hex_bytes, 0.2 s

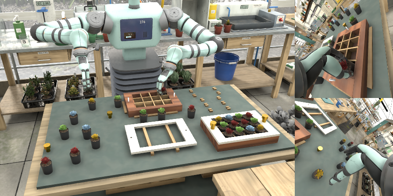R -276 524 1085, 0 100 0, 21 0 -98, 81, tips 13 -10 103, 18 89 104, 3 90 105. L 72 638 1205, 0 100 0, 54 0 84, 32, tips 13 -13 104, 18 -57 106, 3 -58 105. Base. Camera 699, 0 49 87, 100 0 0

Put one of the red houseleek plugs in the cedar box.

800800800800800800000800800800800800800800800800801801807800800800CB5800800800800800800800800800800800800
